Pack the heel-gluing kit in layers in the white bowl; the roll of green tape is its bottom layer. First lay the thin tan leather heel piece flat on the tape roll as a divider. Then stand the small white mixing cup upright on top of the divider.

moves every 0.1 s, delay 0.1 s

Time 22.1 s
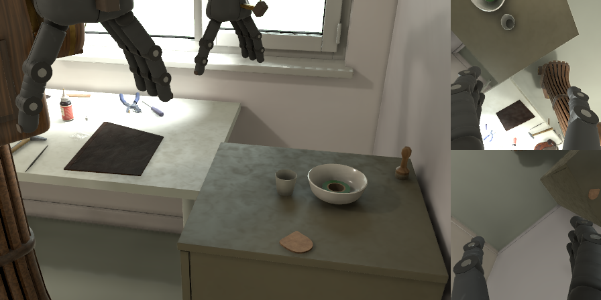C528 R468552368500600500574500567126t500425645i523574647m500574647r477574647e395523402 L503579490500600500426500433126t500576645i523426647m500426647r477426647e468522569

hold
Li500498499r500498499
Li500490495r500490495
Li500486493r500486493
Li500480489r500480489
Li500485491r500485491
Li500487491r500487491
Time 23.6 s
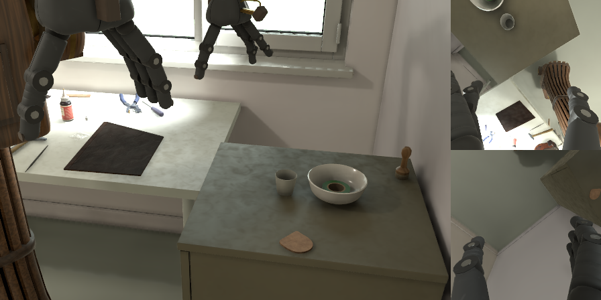C528 R468556368500600500574500567126t500425645i523574647m500574647r477574647e395526402 L503582490500600500426500433126t500576645i523398630m500426647r477398630e469525569

R499524501e498514503 L500524500e503527501
R499522501e500520501 L500523501e501524501
R499522501e500522500 L500522501e501522500
R499521500e500522500 L500520500e500521500
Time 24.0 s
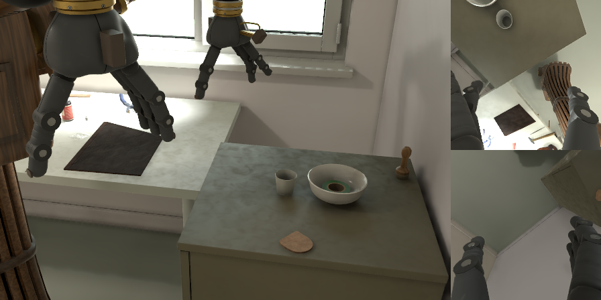C528 R468566368500600500574500567126t500425645i523574647m500574647r477574647e394534403 L503593491500600500426500433126t500576645i523398630m500426647r477398630e469537569

R499522500e500522500 L500521500e500521500
R499522500e500522500 L500522500e500522500
R499522500e500522500 L499522500e500522500
R500520501e500521500 L499520500e500520500
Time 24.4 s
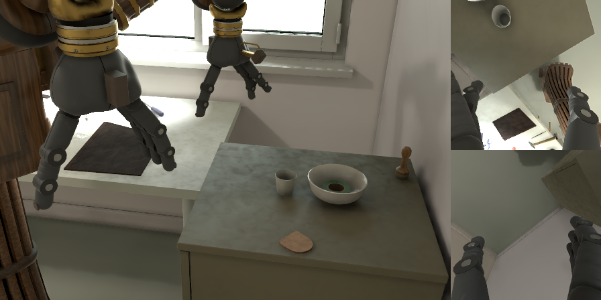C528 R468577368500600500574500567126t500425645i523574647m500574647r477574647e394544403 L503603490500600500426500433126t500576645i523398630m500426647r477398630e469547569

R499520501e500521500 L500519500e500520500
R499520500e500521500 L500520500e500521500
R499519500e500520500 L499519500e499519500
R500514500e503527497 L499514500e497512499
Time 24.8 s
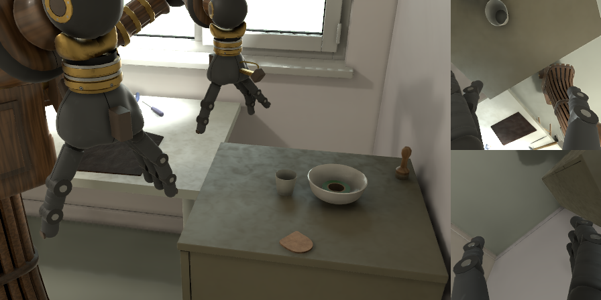C528 R468586368500600500574500567126t500425645i523574647m500574647r477574647e394554403 L503613490500600500426500433126t500576645i523398630m500426647r477398630e469556569

R500507500e503520497 L500506500e497506499
R499502500e501506499 L500501500
hold
hold
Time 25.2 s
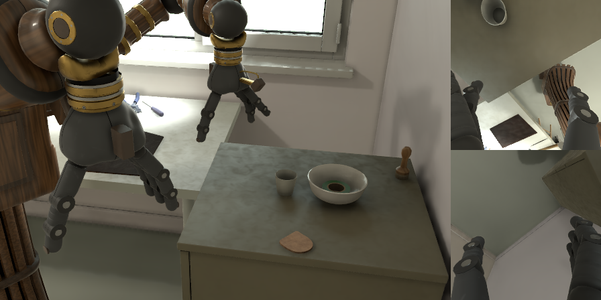C528 R468590368500600500574500567126t500425645i523574647m500574647r477574647e395561402 L503616490500600500426500433126t500576645i523398630m500426647r477398630e468559569

hold
hold
L503501494499501499500t500492500m500509500
L507502488498502498500t500488500m500512500
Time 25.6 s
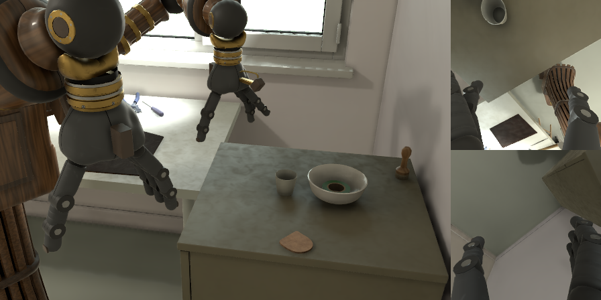C528 R468590368500600500574500567126t500425645i523574647m500574647r477574647e395561402 L503616490500600500426500433126t500576645i523398630m500426647r477398630e468559569

L512502479496504496500t500489500m500511500
L518503471494505495500t500491499m500511499
L522505465492506494500t500493500m500511500
L525507461491507493500t500493500m500511500
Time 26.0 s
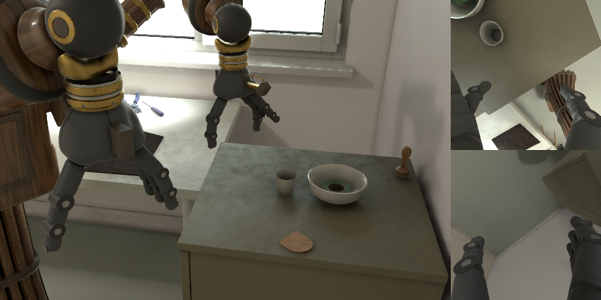C528 R467590368500600500574500567126t500425645i523574647m500574647r477574647e395561402 L509618482505600494422500437105t500563645i523398630m500440647r477398630e466547560

L526508460491507493500t500494500m500512500
L525510460490507493500t500493499m500512500
L525512460490507493500t500493499m500505500
L525514461490507494500t500492499m500505500
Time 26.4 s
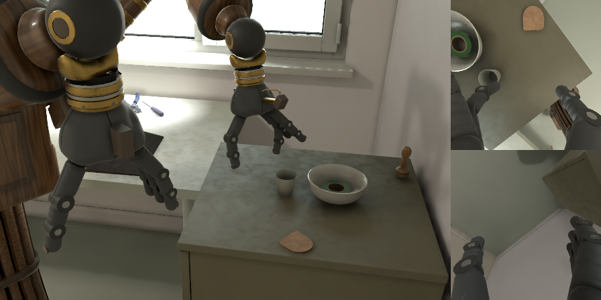C528 R468590368500600500574500567126t500425645i523574647m500574647r477574647e395561402 L520621464513597481416501446083t500556645i523398630m500455647r477398630e467537542

L525518462490507495500t500491500
L524521464490506495500t500491500
L520523469492505495500t500497500m500509499
L516523476493504496500m500501500
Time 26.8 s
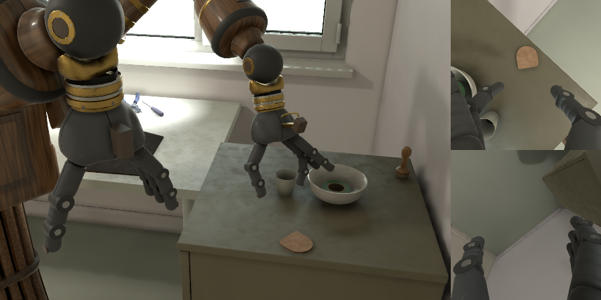C528 R468590368500600500574500567126t500425645i523574647m500574647r477574647e395561402 L532629446518592466411501455070t500547645i523398630m500459647r477398630e472537525

L511519484495503497500t500498500
L506514491496502498500t500496500
L502506496
L500501500499500500500
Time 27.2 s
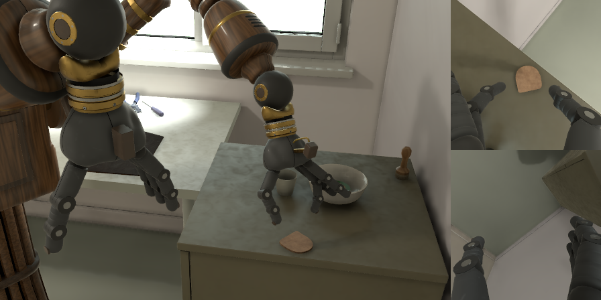C528 R468590368500600500574500567126t500425645i523574647m500574647r477574647e395561403 L537638438520589459409502459066t500545645i523398630m500461647r477398630e476541517

R500499500 Lt500499500
R500499499 L500500499
hold
R499500500
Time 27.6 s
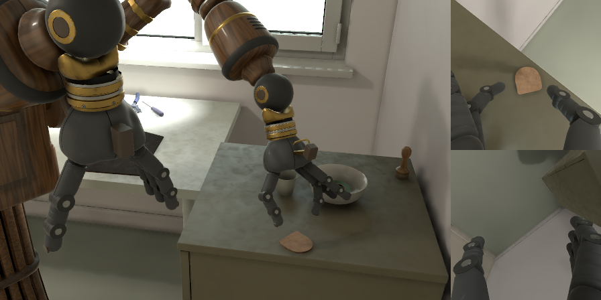C528 R468590368500600500574500567126t500425645i523574647m500574647r477574647e395562402 L537638438520589458409502459064t500543645i523398630m500460647r477398630e477541516

R499500502
hold
R500499501
hold
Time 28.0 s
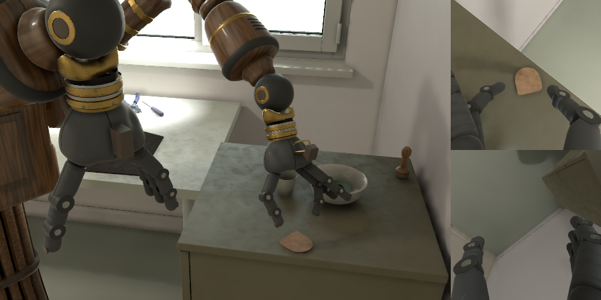C528 R467590368500600500574500567126t500425645i523574647m500574647r477574647e394560403 L537638438520589458409502459064t500543645i523398630m500460647r477398630e477541516

hold
L500504498t500496500m500503500
L500510497t500497500m500505500
L500516496t500490499i500502501m500515498r500502501
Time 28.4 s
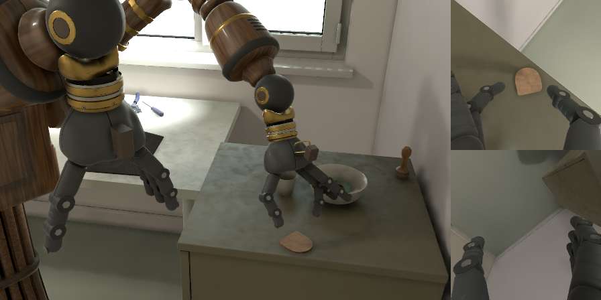C528 R468590368500600500574500567126t500425645i523574647m500574647r477574647e395561402 L537639438520589458409502459064t500542645i523398630m500461647r477398630e477541516

L500519494t500498500i500499499m500503500r500499499
L500517496t500499500i500498498m500498500r500498498
L500512499i500497497m500494501r500497497
L500508501i500496496r500496496
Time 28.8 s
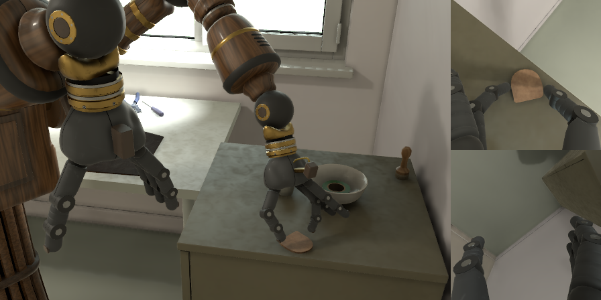C528 R468590368500600500574500567126t500425645i523574647m500574647r477574647e395561402 L537647436520589459409502459052t500537645i523400632m500467646r477400632e479544511

L500507501
Li500497498r500497498
hold
Li500497497r500497497
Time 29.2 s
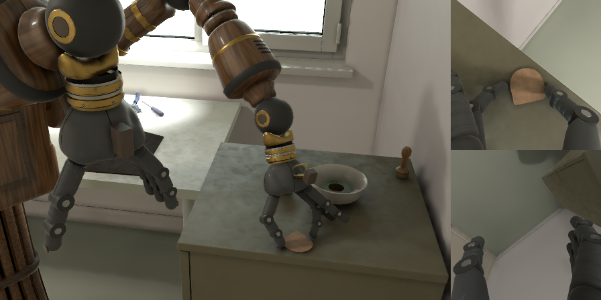C528 R468590368500600500574500567126t500425645i523574647m500574647r477574647e395561402 L537650436520589458409501459056t500538645i523400632m500464647r477400632e480545510

Lt500501500i500498498r500498498
Lt500496500i500499499m500504500r500499499
Lt500488500m500512500
L500500500m500512500
